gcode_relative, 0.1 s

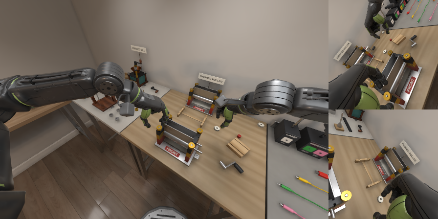R 439 -201 200, 1 0 -100, 100 7 1, 22, tips 14 21 124, 15 72 125, 7 43 74, -10 41 64, -22 40 58. L 389 63 218, -1 1 -100, -46 89 1, 38, tips 15 -20 124, 24 -73 125, 7 -73 125, -10 -41 66, -21 -39 59. Base. Camera 106 6 549, 74 6 -67, 8 -100 0

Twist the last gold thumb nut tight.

T1 G91 G1 X2.8 Y-22.5 Z6.5 A0.0 B0.0 C0.0 S21.8
T2 G91 G1 X-4.9 Y-22.5 Z-2.7 A-0.3 B-0.4 C-1.2 S38.2
